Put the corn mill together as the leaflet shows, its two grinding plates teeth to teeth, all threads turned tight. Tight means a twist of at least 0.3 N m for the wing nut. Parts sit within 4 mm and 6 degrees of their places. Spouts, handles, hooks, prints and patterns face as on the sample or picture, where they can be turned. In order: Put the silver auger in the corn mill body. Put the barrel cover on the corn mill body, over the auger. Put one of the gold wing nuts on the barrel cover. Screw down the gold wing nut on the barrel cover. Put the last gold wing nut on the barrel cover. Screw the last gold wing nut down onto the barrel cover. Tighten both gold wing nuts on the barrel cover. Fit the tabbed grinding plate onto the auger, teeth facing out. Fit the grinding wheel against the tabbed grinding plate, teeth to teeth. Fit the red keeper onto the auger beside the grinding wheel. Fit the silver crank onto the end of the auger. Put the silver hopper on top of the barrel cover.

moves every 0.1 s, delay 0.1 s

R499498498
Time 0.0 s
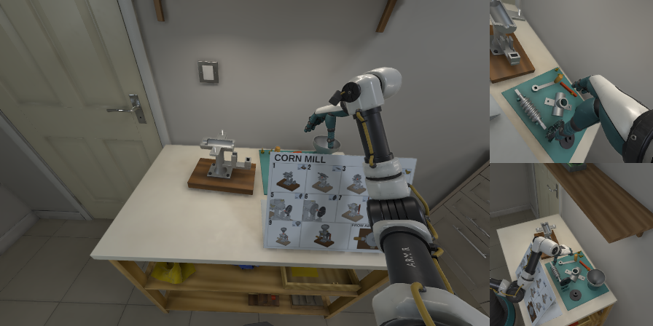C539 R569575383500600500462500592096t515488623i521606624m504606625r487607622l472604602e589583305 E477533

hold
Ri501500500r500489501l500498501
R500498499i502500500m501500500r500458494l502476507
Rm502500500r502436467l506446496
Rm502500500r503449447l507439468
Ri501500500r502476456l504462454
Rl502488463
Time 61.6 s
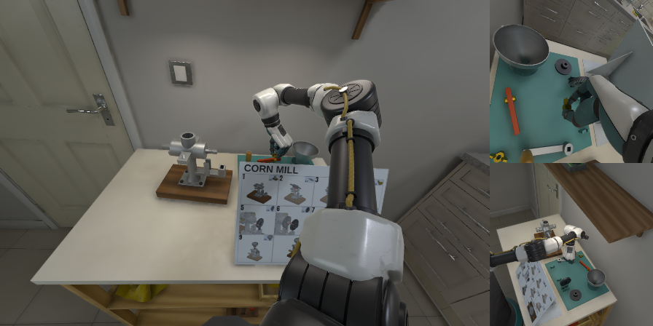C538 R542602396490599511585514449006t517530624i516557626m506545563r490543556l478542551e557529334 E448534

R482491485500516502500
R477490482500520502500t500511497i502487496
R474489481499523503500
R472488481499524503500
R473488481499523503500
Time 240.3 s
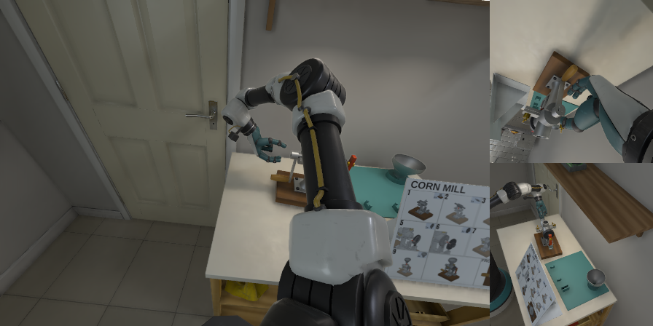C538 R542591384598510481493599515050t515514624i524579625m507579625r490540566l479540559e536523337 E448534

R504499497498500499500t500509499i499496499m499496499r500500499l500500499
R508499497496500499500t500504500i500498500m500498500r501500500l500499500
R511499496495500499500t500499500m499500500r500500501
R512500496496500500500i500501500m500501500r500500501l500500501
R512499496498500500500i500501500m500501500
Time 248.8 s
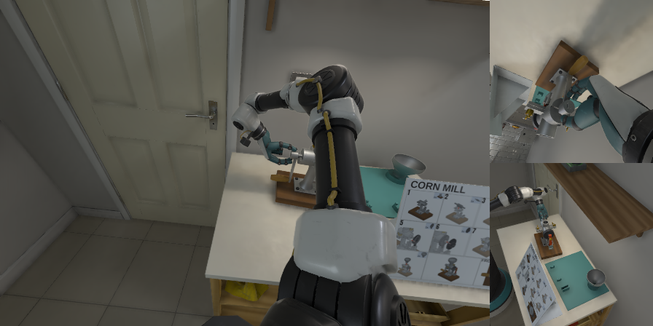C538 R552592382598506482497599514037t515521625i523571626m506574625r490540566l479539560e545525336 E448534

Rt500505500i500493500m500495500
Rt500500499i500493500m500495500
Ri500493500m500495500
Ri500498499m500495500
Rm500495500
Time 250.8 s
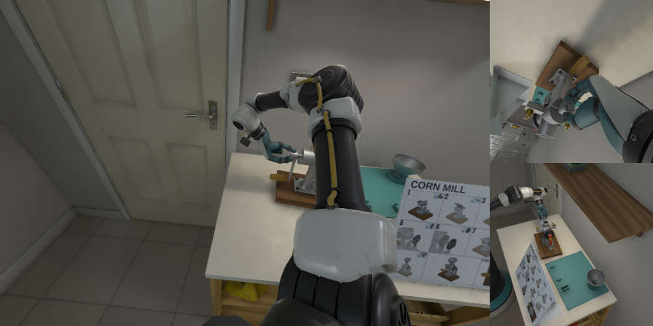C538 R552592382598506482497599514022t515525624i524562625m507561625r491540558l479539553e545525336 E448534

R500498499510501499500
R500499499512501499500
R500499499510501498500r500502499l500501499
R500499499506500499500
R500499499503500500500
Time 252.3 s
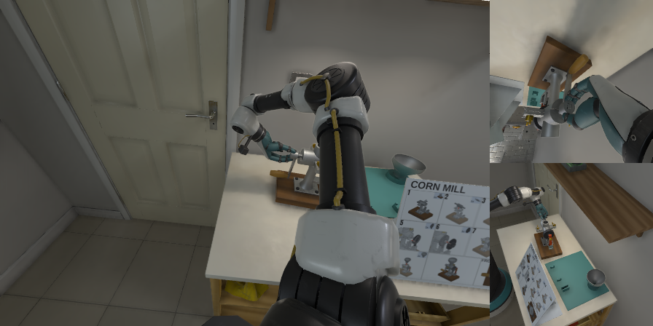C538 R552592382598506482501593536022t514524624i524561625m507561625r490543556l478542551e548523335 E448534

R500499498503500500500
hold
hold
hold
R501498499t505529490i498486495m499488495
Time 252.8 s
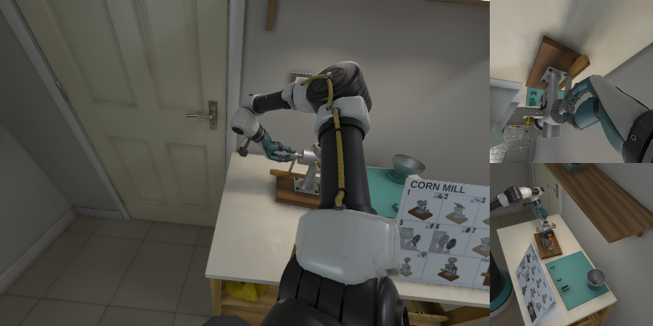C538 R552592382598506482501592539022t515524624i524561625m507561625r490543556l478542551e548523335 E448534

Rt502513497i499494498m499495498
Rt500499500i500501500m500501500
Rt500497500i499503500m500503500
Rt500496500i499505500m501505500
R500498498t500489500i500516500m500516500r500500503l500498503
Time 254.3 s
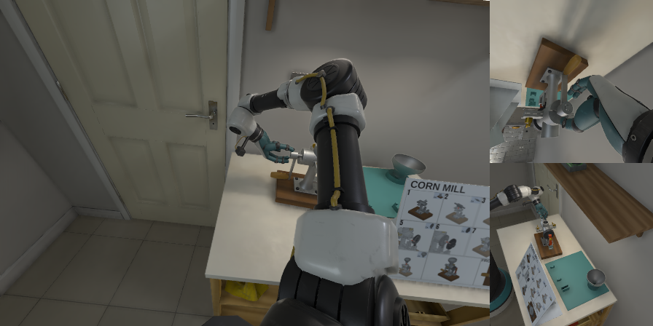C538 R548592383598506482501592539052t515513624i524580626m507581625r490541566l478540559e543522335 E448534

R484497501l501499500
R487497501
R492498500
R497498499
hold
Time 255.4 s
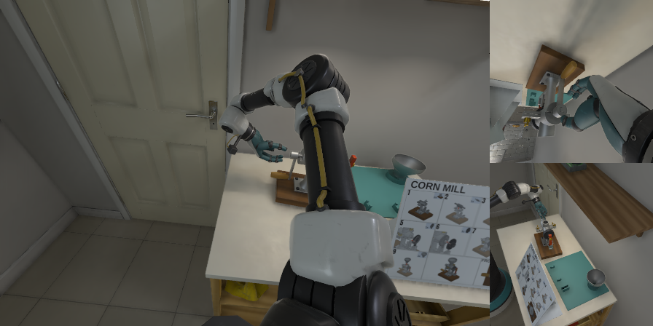C538 R545592383598504483502594534045t515517624i524578626m507578625r490540566l479539559e538522336 E448534

R513499496497499499500i500501500
R512498496r500500501
R512498496i500501500
R509498497
R506498498
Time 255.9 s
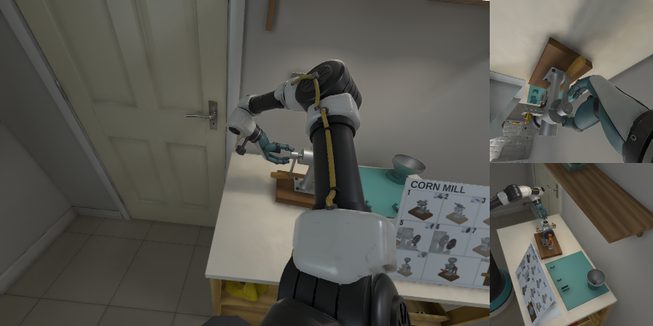C538 R551592382599502484503595530047t515516624i524578625m506578625r490540566l479539559e545524335 E448534

R503498498
hold
hold
Rt500505500i500495500m501495500
hold
Rt500505500i500495500m500495500
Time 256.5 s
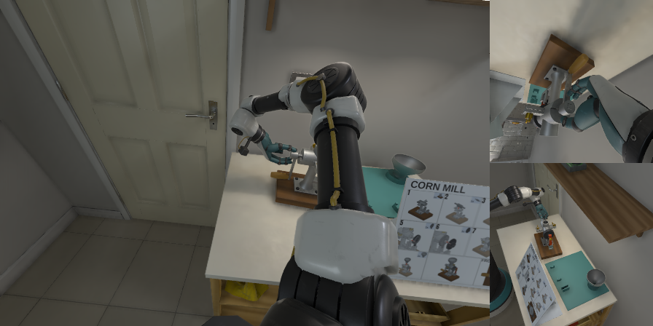C538 R552592382599502484503595530043t515518624i524575625m506575625r490540566l479539559e546524335 E448534

Rt500504500i500495500m500495500
Rt500504500i500495500m500495500
Rt500504500i500495500m500495500
Rt500499500i500495500m500495500
Ri500495500m500495500
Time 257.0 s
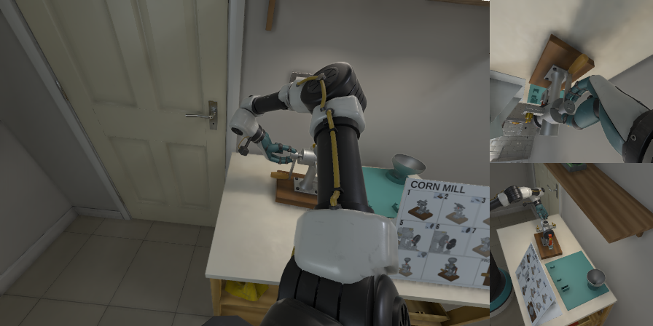C538 R552592382599502484503595530030t515522625i524568625m506568625r490540566l479539559e546524335 E448534

Ri500495500m500495500
Ri500495500m500495500
Ri500495500m500495500
R500498498i500499500m500495500
Rt501514498i499494498m500495498r500500499
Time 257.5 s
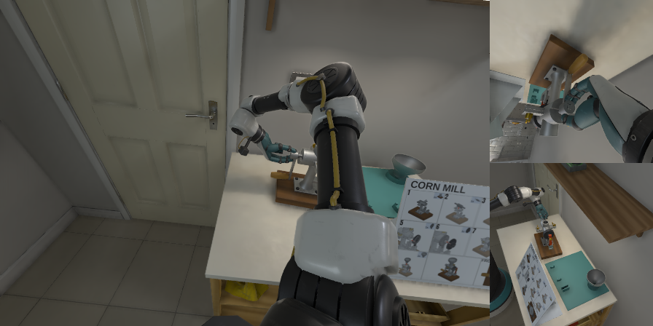C538 R552592382599502484503595530026t515520625i524562626m507561626r490540566l479539559e546524335 E448534

Rt502527493i498488496m499490495r500500497l500500498
Rt502528492i498487495m499489494l501500497
Rt502524493r500500497
Rt502526492i497486495m499487494r500500497l501501497
Ri497486495m499486494r500500497
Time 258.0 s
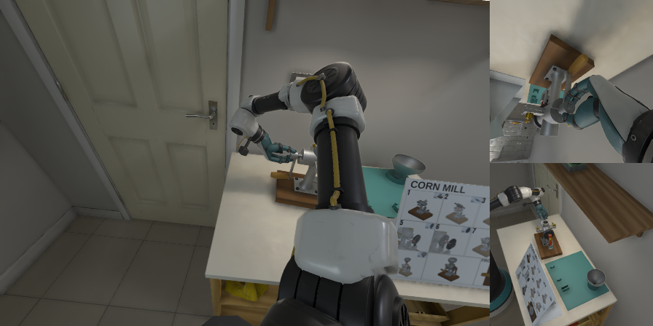C538 R552592382599502484503595530022t515524624i524561625m506561625r490540563l479539556e546524335 E448534

Rt502527491r500500497l500500498
R500498498499500500500t502528491i497485495r500500497l500500498
R500498499496500501500t502529490i497484494m500486493l500500498
R500498499493501503500r500501497l500501498
R500499499490502503500t502530490m500485493
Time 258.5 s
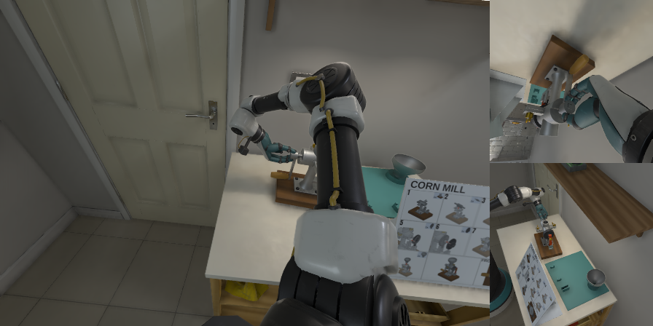C538 R552592382599503483502596526022t515524624i523561626m505560625r491540559l479540553e546524336 E448534

R500499498489502503500t503533488i497482493m500484492l500501499
R500499498492501502500t503535487m500484492r499501499l500501499
R500499498495501502500i498482493
Rt502535487r499501499l500501499
hold
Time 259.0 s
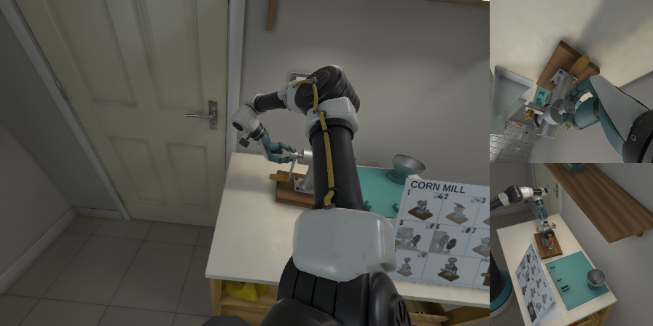C538 R552592382598505480498599512022t516523625i524560625m507560625r490542556l478541551e544526337 E448534

hold
Rt502531490i496486495m498486494r500501500
Rt501513497i498494498m499494497
Rt500499500i500501500m500501500r500499500
Rt500497500i501502500m501503500r500499500
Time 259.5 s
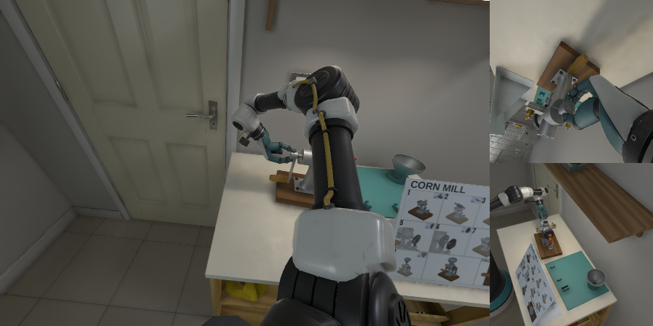C538 R552592382598505480498599512024t515522625i524560626m507560625r490542556l478542551e544526337 E448534

Rt500496500i501504500m501505500
Rt500490499i501517499m500517499r500500503l501498502
Rt500485499i499520500m500521500r500499504l501498505
Rt500492500m499515500r500499507l500499504
Rt500499500l500499503
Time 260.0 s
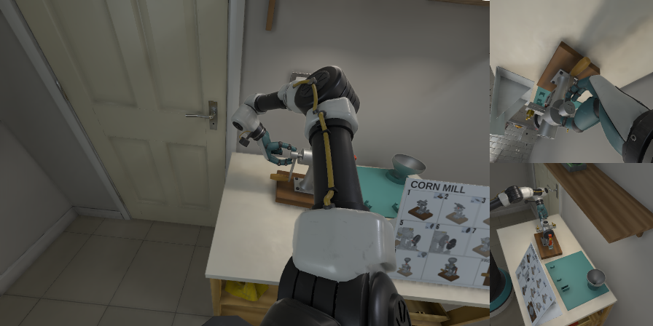C538 R552592382598505480498599512058t515508624i524580626m507581625r490541560l479540555e544526337 E448534

Rr500500504
Rt500503500r500500502l500500502
R499498499r500500502l500500502
R496498499r500500502
R490498500l501500502
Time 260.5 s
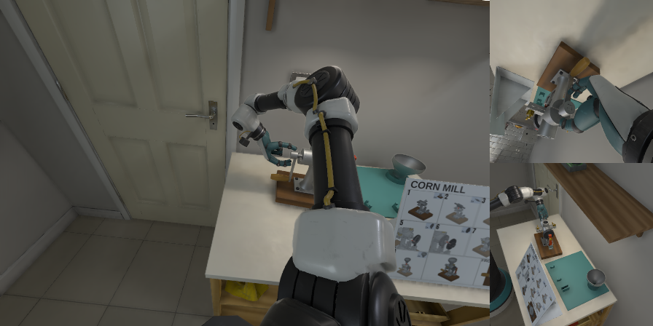C538 R552592382598505480498599512055t515511624i524582626m506582625r490540565l478539557e543525337 E448534

R486497501
R484497502l501500502
R484498502
R488498502
R492498500
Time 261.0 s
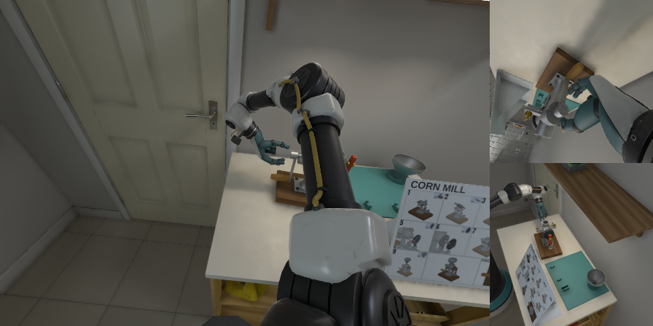C538 R544592384598505480498599512055t515512624i524582626m506582625r490540566l479539560e534525338 E448534

R496498499
hold
hold
hold
Rt500496500i500505499m500502500
Rt500482500i499520496m500513499r500500509l500499504
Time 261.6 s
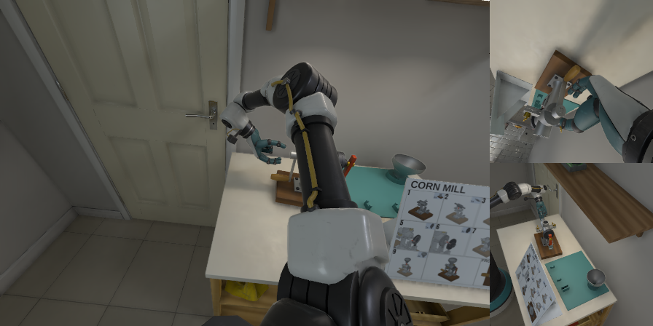C538 R542592384598505480498599512056t515511624i524583625m506582625r490540566l479539560e533525338 E448534

Rt499467494i498535490m499525496r498517537l500503523
Rt500460485i497535487m498540486r494556547l495531543
Rt499470483i498528485m498536484r497580531l490571531
Ri499516490r500574502l490577505
Rt501494494l494555483
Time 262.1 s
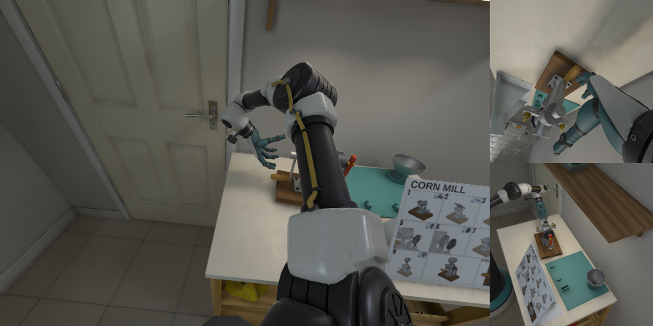C538 R542592384598505480498599512096t514466609i521627609m504628610r486614613l470601602e533525338 E448534

Rt501498497r501516492l501520486
Rr500505497l501508491
R501496500499498499500l501505495
R502494502497496498500
R503491507492491497500
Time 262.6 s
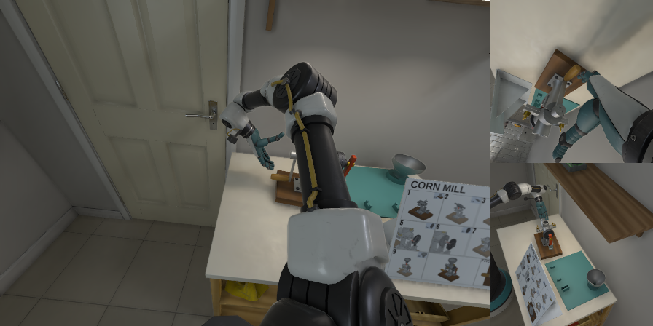C538 R543591385599502484499600508096t515464606i521630607m504630608r487631605l469624584e532525338 E448534

R504488511488485497500
R505487514485481496500
R507487516483479495500
R508489517482478494500
R508491517482478494500
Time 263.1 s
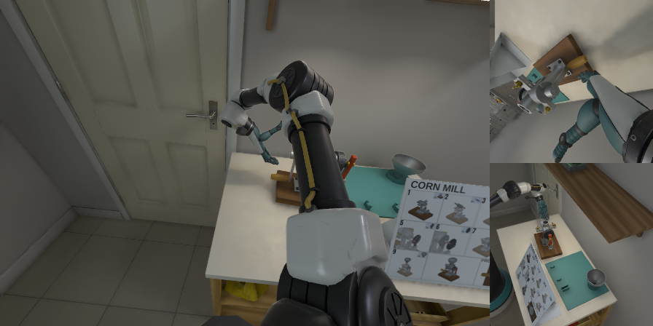C538 R546586395598495517508598483096t515464606i521630607m504630608r487631605l470624585e531524338 E448534

R508491518481478494500
R509491518481478494500
R509492518481479493500
R508492517481479493500
R508492516480479493500
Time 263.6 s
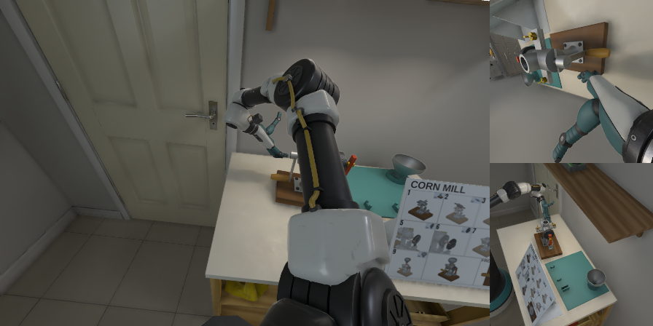C538 R550582408581499559534583455096t515464606i521630607m504630608r487631605l470624585e534523337 E448534

R508491515480480493500
R509491514480480492500
R508491514480481492500
R508491514480481492500
R508491513480481492500
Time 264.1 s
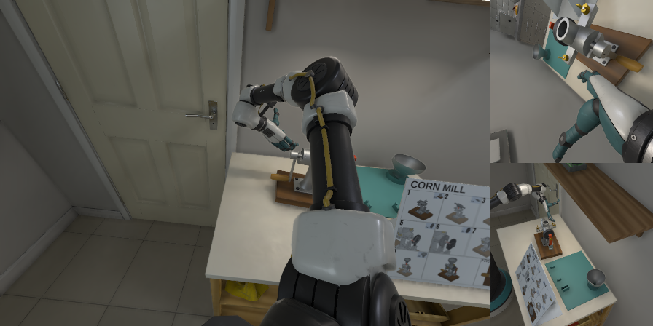C538 R554579418555516582563556446096t515464606i521630607m504630608r487631605l470624585e543522335 E448534

R507492513480481492500
R507492513480481492500
R508491512480481492500
R508491512480481491500
R507491511481481491500
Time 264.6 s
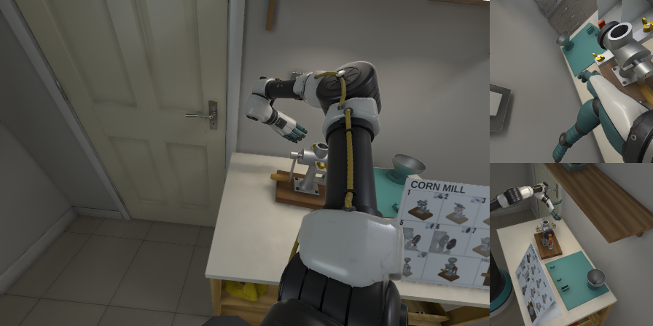C538 R557576426529543586587525458096t515464606i521630607m504630608r487631605l470624585e554523333 E448534

R507491511481481491500
R507492509482483491500
R506493507484485492500
R504495505488488494500
R503495503492492496500
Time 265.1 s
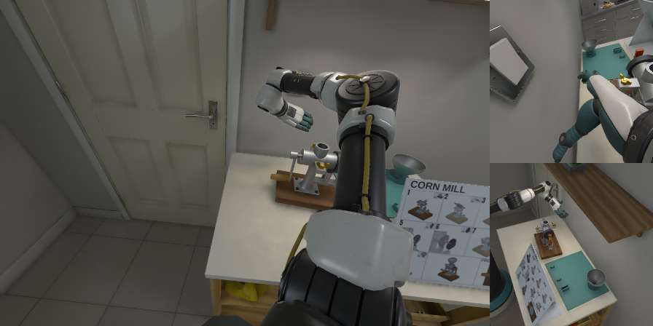C538 R559575430514563577598505478096t515464606i521630607m504630608r487631605l470624585e561525331 E448534

hold
hold
R500498498500500500500
hold
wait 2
B497498498
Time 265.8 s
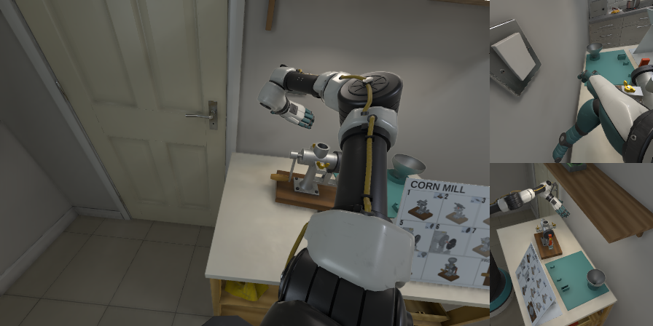C538 R559574431513565575598502481096t515464606i521630607m504630608r487631605l470624585e561525331 E448534

B492493495
B485488491
B479483487
B474480485
B471477482
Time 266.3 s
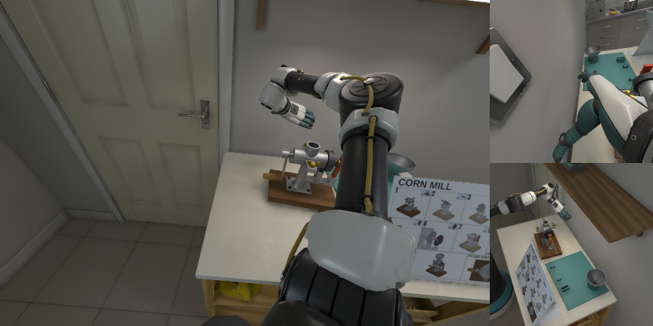C538 R560574431513565575598503481096t515464606i521630607m504630608r487631605l470624585e566526330 E448534

B468475481
B468475481
B469475481
B472477482
B476481485
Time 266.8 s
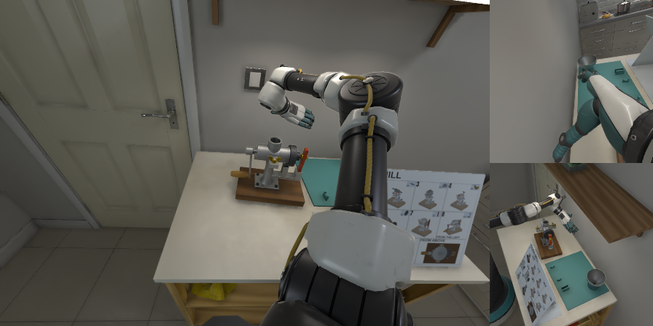C538 R559575431512565575598503481096t515464606i521630607m504630608r487631605l470624585e560525331 E448534

B480485488
B486490492
B493494495
B497497497
B495494496
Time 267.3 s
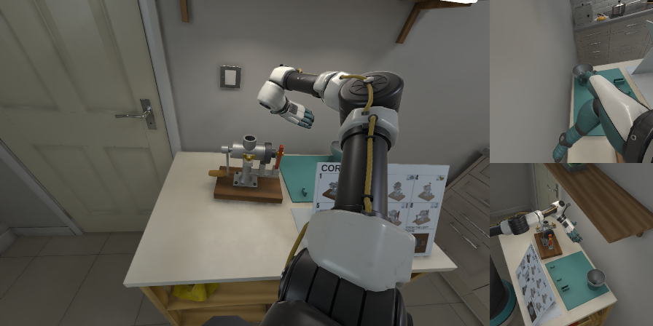C538 R558574431512565575598503481096t515464606i521630607m504630608r487631605l470624585e561525331 E448534

B490489493
B484483489
B479478486
B476474484
B474472482
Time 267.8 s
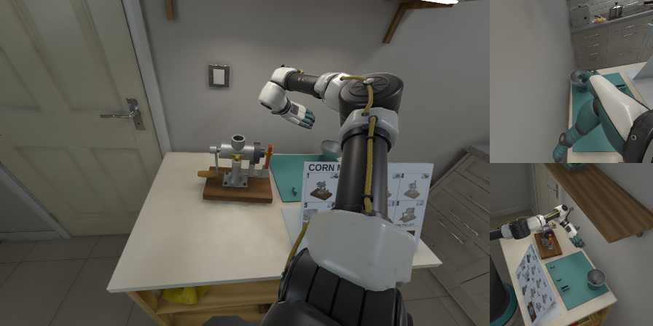C538 R560575431513565575598503481096t515464606i521630607m504630608r487631605l470624585e566526331 E448534

B473472482
B473472482
B474473482
B478476484
B481480487
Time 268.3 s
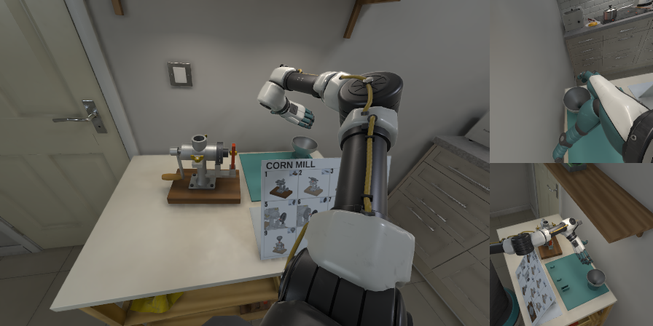C538 R559574431513565575598503481096t515464606i521630607m504630608r487631605l470624585e563525330 E448534

B485485490
B491490493
hold
hold
hold
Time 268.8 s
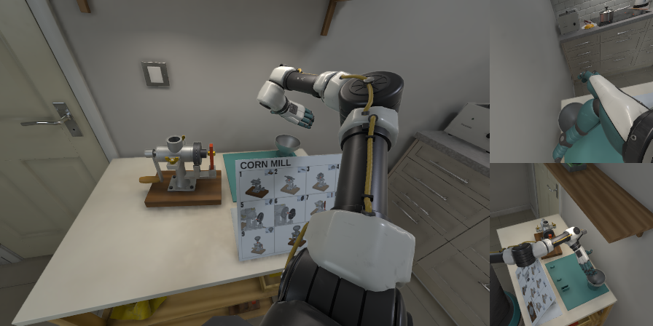C538 R558574430512565575598503481096t515464606i521630607m504630608r487631605l470624585e560525330 E448534

hold
hold
hold
hold
hold
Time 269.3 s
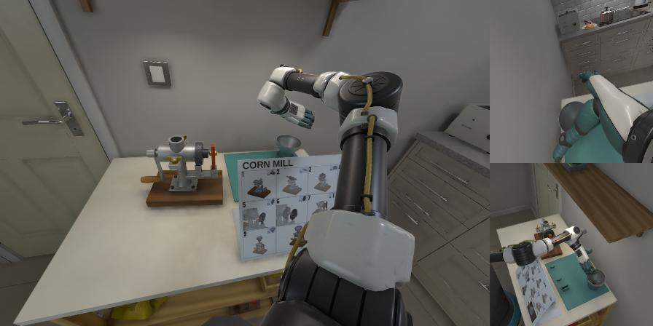C538 R559574431513565575598503481096t515464606i521630607m504630608r487631605l470624585e561525331 E448534

hold
R502503499
R504509501499499500500
R507519504
R508528506498498499500
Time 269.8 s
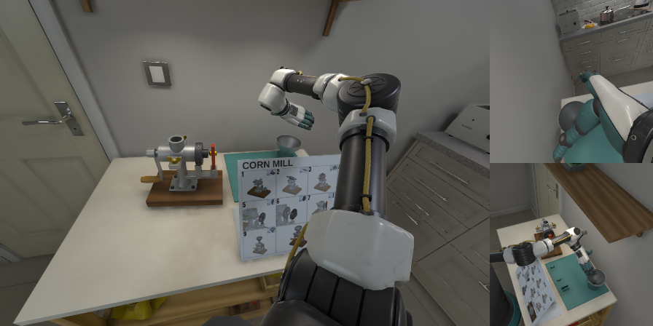C538 R560578432512566574598502482096t515464606i521630607m504630608r487631605l470624585e561527332 E448534

R510535507498497499500
R511537507498497499500
R511531505498497499500
R508522502
R505512500499499500500
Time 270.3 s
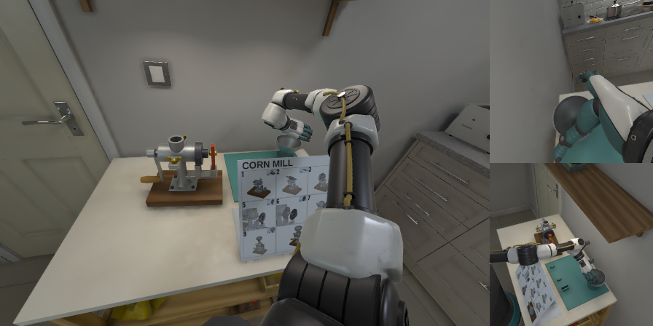C538 R565596436510568572599500487096t515464606i521630607m504630608r487631605l470624585e557534335 E448534

R502504499
R501499498
hold
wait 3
R500498496
hold
